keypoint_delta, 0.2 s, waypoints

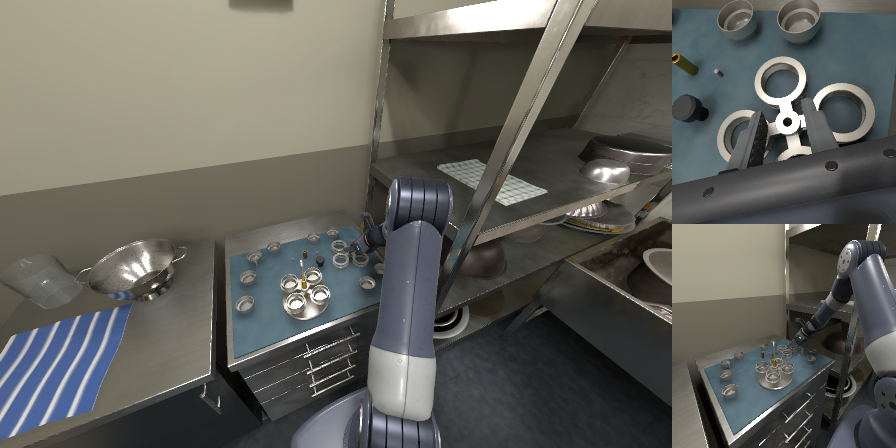R 57 613 651, -54 71 46, 65 0 76, 37. Base. Camera 671, 0 61 79, 100 0 0

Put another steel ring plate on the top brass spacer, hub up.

R500512500503501504497501497 B500500500
